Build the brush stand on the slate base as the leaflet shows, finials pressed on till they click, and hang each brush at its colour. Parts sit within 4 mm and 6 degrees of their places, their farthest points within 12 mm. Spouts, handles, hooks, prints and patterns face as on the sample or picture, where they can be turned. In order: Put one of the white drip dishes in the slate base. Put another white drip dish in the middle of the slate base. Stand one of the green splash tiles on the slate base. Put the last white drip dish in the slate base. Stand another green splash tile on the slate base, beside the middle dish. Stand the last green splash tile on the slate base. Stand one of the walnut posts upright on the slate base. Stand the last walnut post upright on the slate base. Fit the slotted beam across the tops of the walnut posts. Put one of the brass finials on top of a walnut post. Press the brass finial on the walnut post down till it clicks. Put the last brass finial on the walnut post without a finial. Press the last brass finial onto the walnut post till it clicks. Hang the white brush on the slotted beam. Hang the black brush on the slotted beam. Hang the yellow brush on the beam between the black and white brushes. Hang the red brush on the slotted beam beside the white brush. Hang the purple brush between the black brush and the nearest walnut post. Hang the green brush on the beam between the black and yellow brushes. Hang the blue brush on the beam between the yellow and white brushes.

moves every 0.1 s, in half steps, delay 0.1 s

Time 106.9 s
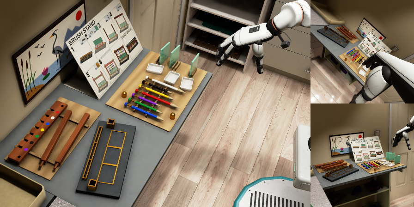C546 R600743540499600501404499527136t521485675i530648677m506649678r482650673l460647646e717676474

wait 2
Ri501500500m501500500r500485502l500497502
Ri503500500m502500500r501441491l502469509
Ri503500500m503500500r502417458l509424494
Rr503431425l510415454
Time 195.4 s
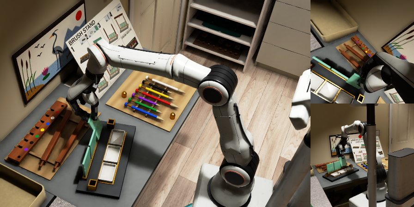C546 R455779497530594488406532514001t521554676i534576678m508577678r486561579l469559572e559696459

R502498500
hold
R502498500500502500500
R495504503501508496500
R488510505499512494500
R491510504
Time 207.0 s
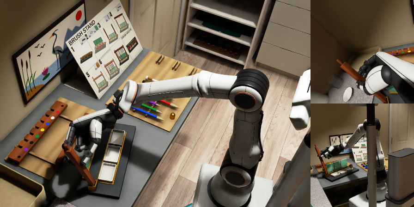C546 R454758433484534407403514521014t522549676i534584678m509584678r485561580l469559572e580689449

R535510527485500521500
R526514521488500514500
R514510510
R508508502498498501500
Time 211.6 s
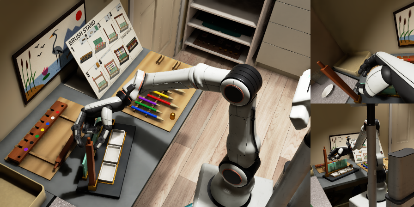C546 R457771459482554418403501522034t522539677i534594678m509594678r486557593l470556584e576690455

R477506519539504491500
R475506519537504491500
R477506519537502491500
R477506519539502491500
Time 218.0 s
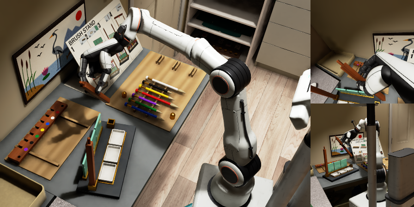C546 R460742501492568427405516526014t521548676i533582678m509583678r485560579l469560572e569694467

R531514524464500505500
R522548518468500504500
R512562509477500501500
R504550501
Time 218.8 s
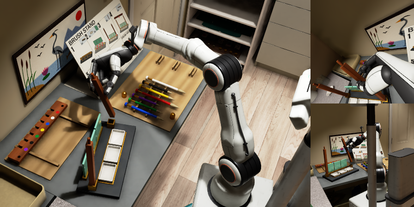C546 R466751506489542410404520521014t521548676i533582678m509583678r485560579l469560572e566699478

R502498499
hold
hold
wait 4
R498514500499502498500
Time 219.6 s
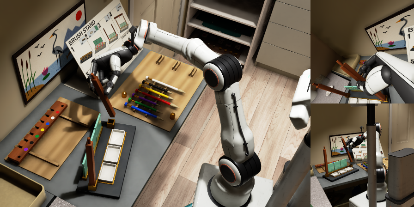C546 R466751506490543410404520521014t521548676i533582678m509583678r485560579l469560572e566699478

R496528501497504495500
R498532500499502496500
R500524498
R499514496
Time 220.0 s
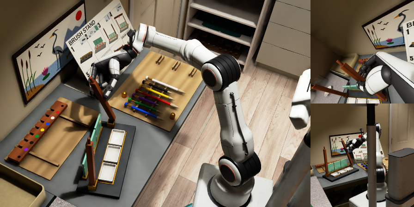C546 R465757506489542410405523522014t521548676i533582678m509583678r485560579l469560572e565700479

R498508493
R492502492
R488500489
R490498489500500502500
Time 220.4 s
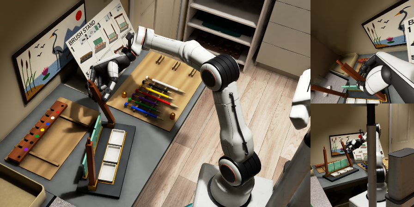C546 R463759505489542410405523522014t521548676i533582678m509583678r485560579l469560572e564700479

R498496493497500503500
R515496508491502512500
R532496522485502521500
R542500529482500524500
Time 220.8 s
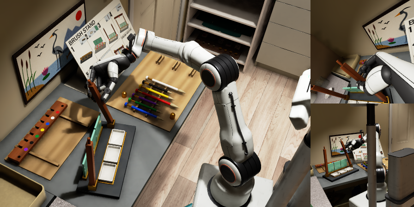C546 R464758505487537408404518521014t522548676i533583678m509583677r485560579l469560572e564701480

R544504529482500524500
R537510526485500521500
R526514519488500514500
R515510508492500506500
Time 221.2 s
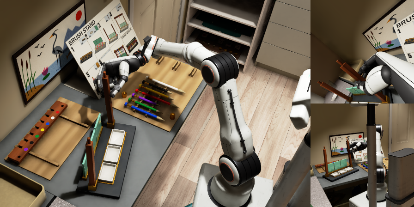C546 R472759511481524405402504520014t522548676i533583678m509583677r485560579l469560572e565703486

hold
R503504497500498500500
hold
Rt503530489i498484494m499487495r500501500
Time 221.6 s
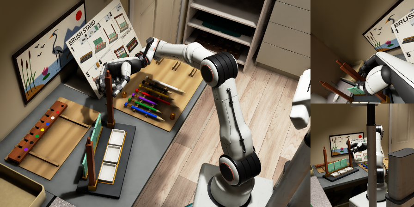C546 R473759512481521404402503520014t522548676i533583678m509583677r485560579l469560572e565705488

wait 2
R506512501497498503500
R509522504495498505500
R507526504495498503500
R504528499
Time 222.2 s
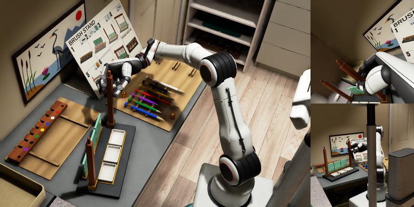C546 R474761512481519404402501519014t523548676i535582678m509583678r486561580l469560572e565706490

R503528497
R501526496
R500526498
R503526497
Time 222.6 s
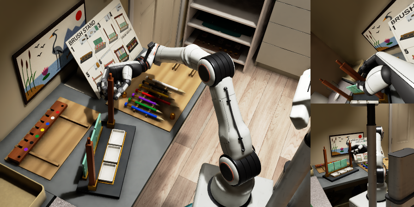C546 R474765513482518403402500519014t523548676i535583678m509583678r486561580l469560572e564708492

R503518497
Rt499529489
R501506496
R501498496
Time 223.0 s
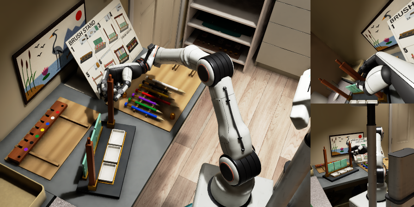C546 R474766513481517403402500519014t525548676i535583678m509583678r486561580l469560572e563709492

hold
hold
R502500499
Rt498529490
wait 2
Rt499515495i498492497m500493497
R502502499t500500499i500499500m500499500
Rt500499500i500501500m500501500
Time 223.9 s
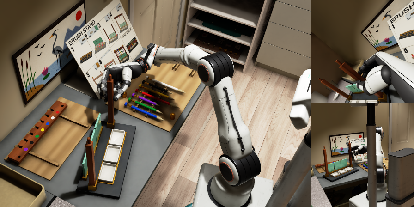C546 R474766513482518403402501519014t524548676i535583678m509584678r486561580l469560572e563708492

Rt500499500i500502500m500502500
Rt500499500i500502500m500502500
R501500496t500498500i500503500m500503500
Rt499492500i500509500m500508500r500499502l501497503
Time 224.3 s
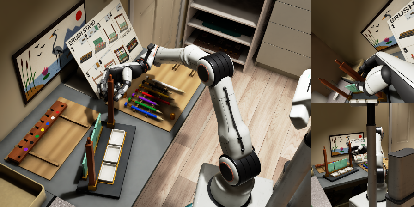C546 R474766513482518403402501519019t524545676i535585679m509586679r486561580l469560572e563708492

R502498500t498487500i499514499m500513499r500497509l500498504
R504496516t498484500i499517499m500516499r500499507l501497508
R507492529502500500500t499484500i499516500m500516500r500499504l501499505
R508472533509500498500t499490500r500500503
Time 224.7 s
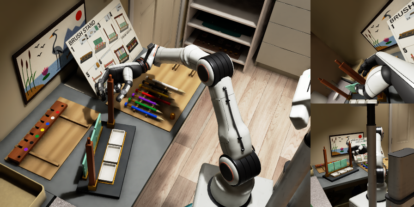C546 R474766514482518403402501519046t522532676i534600678m509599678r486558587l469557577e563709493

R506450526516502496500l501500502
R499426494526504494500t500499500r500500503l500500502
R495410460533504492500r500500503l500500502
R492400440537504491500r500500503l500500503
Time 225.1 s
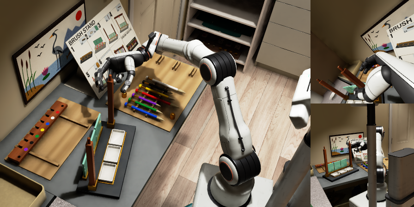C546 R475758519481529406402502520066t521523676i534610678m509610678r486558590l469556581e566705489

R490404442538506489500
R487412445536506488500r500499502
R479424450535504490500l501499501
R470444454535504490500
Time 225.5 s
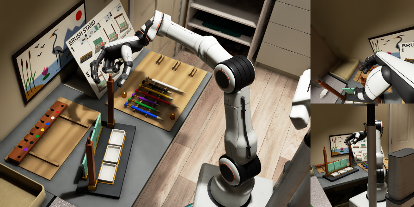C546 R472739507481555419403504525066t521523676i534610678m509610678r486558593l469556584e574694469

R461460459535504490500
R447482464535504490500
R435504470535506490500
R425528477535506492500
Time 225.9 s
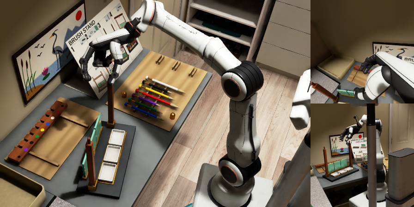C546 R463731500485576437404505529066t521523676i534610678m509610678r486557594l470555585e576691459

R419548484533504492500
R418564492529504493500
R418570496526504496500
R420574499524504496500
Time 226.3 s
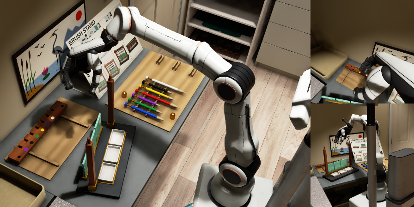C546 R446741498490590458406505533066t521523676i534610678m509610678r486557594l470555585e569692459

R422576499524504496500
R424576500524504496500
R424576500524504496500
R424578500524504496500
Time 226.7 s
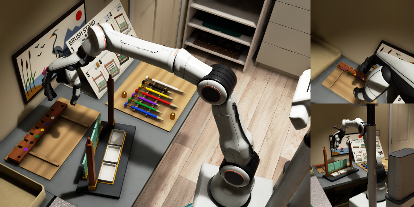C546 R429756499494596474407504536066t521523676i534610678m509610678r486557594l470555585e557697461

R424578500524504496500
R426578500524504496500
R430582501521504497500
R446580501517502498500
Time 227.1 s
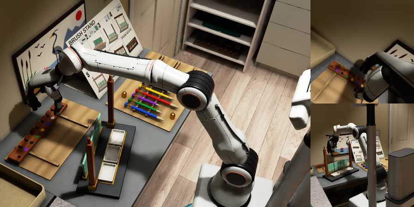C546 R411773500498600491408502539066t521523676i534610678m509610678r486557594l470555585e542705461

R465576502513502499500
R485558502506502499500
R498542501
R503522503
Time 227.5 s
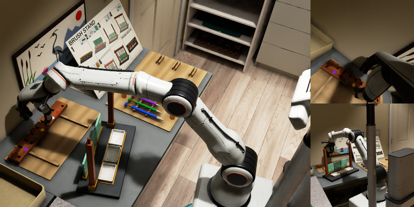C546 R402788500500600500409501541066t521523676i534610678m509610678r486557594l470555585e533713461

hold
hold
hold
hold
hold
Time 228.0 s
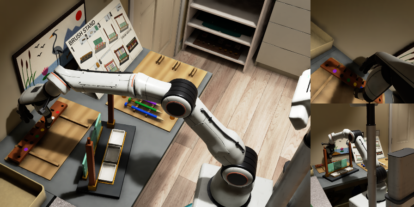C546 R402791500500600500409500541066t521523676i534610678m509610678r486557594l470555585e532713461

hold
R503500503
hold
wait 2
R502510500
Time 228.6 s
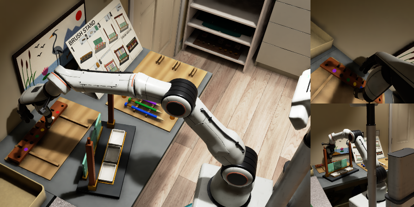C546 R402791501500600500409500541066t521523676i534610678m509610678r486557594l470555585e533713461

R501524502
R501540502
R501544502501502502500
R504538501
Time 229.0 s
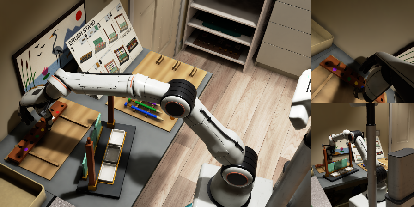C546 R402796501500600500409500541066t521523676i534610678m509610678r486557594l470555585e532714462

R504524501
R502512500
hold
hold
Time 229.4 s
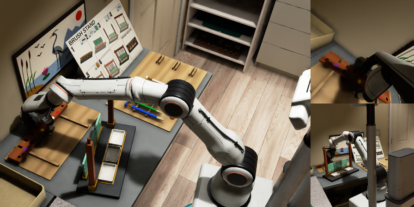C546 R402803501500600500409499542066t521523676i534610678m509610678r486557594l470555585e531715462

hold
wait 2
Rt500505500i500494500m500494500
hold
Rt500505500i500494500m500494500
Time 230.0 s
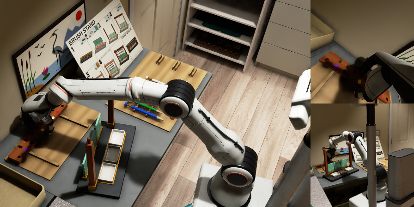C546 R402803501499600501409499542060t521525677i534606678m509607678r486557594l470555585e531715462

Rt500504500i500494500m500494500
Rt500504500i500494500m500494500
Rt500504500i500494500m500494500
Rt501510498i499495498m500495498r500500498l500501498
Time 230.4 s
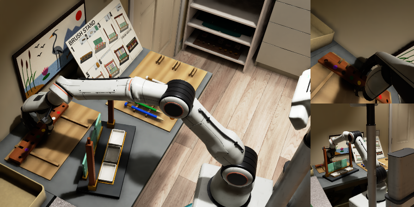C546 R402802501499600501409499542051t521528677i534600679m509601679r486557594l470555585e531715462

Rt502523495i499490497m499491496r500500496l501500496
Rt502533492i498486496m499487495r500500496l501501496
Rt502531492r500500496l501501496
R502488500t502531492i498484496m500485495r500500496l501501496
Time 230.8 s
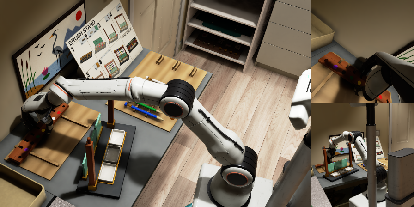C546 R402803501500600501409499542048t521530676i534600678m509600678r486557590l470556581e531715462

R502472500r500501496
R505450497500502500500r500501496l500501497
R510428492500504500500m499485495r500501496l500501497
R521410482500510500500
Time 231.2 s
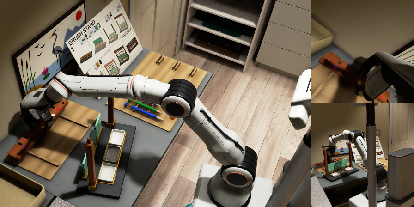C546 R403795501499600501409499542048t521530676i533600678m509600678r486558585l470557577e532713461

R534394469500518500500r499501496l500501497
R544388457500522498500
R549388450500526498500
R554390449500528498500r500502499l500501499
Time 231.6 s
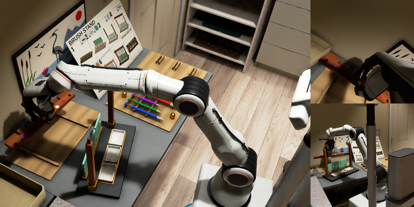C546 R410773493499600501416499555048t521530676i533600678m509600678r486559581l469559573e540705456

R556392450499528498500
R558394448499528498500
R564396450501528496500
R576404453501530496500
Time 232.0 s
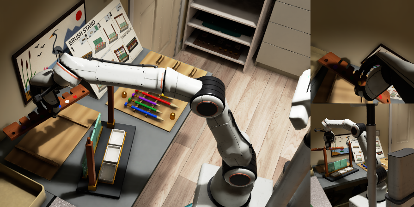C546 R422750482498600500430498572048t521530676i533600678m509600678r486560580l469560573e551698449

R588414454499532496500
R602430455499532496500
R612450462499530496500
R623472470499532496500
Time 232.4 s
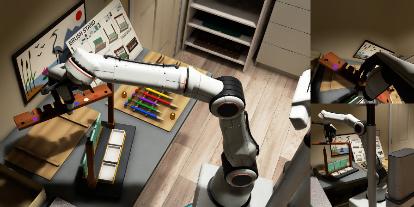C546 R441733472498600501449498586048t521530676i533600678m509600678r486560580l469560572e563693444

R627496478499534496500
R620518482499540496500
R605534485499546496500
R585544488499550494500
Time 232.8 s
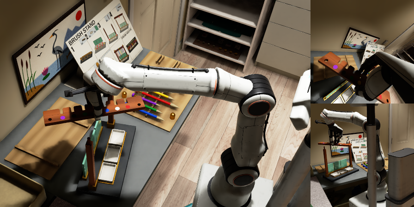C546 R467734467497600500476499597048t521530676i533600678m509600678r486560580l469560572e582688443

R566550492499550494500
R551554494499550494500
R540558495499552494500
R532562497499552496500
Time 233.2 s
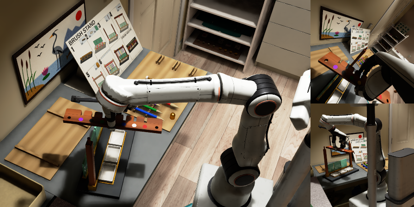C546 R481745465498600501513500599048t521530676i533600678m509600678r486560580l469560572e586688442

R527562498499552496500
R527560498499550496500
R525560500499550498500
R523562499499550498500
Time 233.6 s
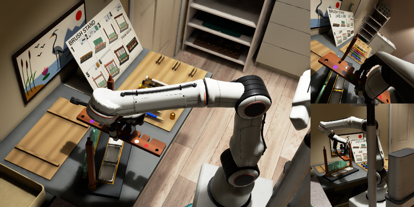C546 R487758464498600501550500587048t521530676i533600678m509600678r486560580l469560572e579689442

R521560499499550498500
R519556498499552498500
R515554499499550498500
R508554500498548500500
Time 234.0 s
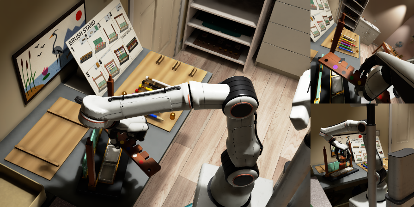C546 R491771464499600500580500561048t521531676i533600678m509600678r486560580l469560572e570691442

R504552501500550500500
R497546503500550500500
R488540505498550500500
R481532510498548500500
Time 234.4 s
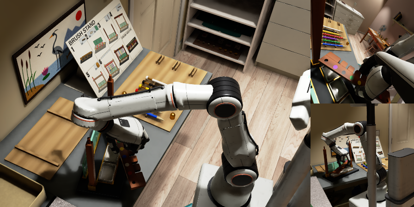C546 R490783464500600501596500526048t521531676i533600678m509600678r486560580l469560572e561693444

R471520516498548500500
R467516519498542501500
R469522519498534501500
R478526513500524502500
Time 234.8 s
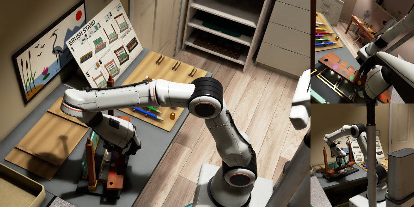C546 R483788467501600500600499492048t521530676i533600678m509600678r486560580l469560572e549699449

R490526506
R500518502500502502500
R502508500
hold
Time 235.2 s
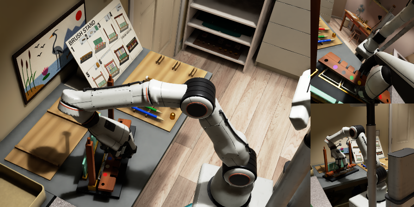C546 R481794468501600500599499483048t521531676i533600678m509600678r486560580l469560572e544702451

hold
hold
hold
R500510500500498502500
R498522501499498504500
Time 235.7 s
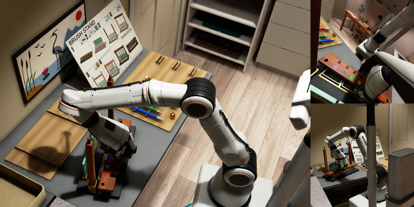C546 R481794468501600500599499484048t521531676i533600678m509600678r486560580l469560572e545702451

R500520502
R502510500
R504504501
R502502500
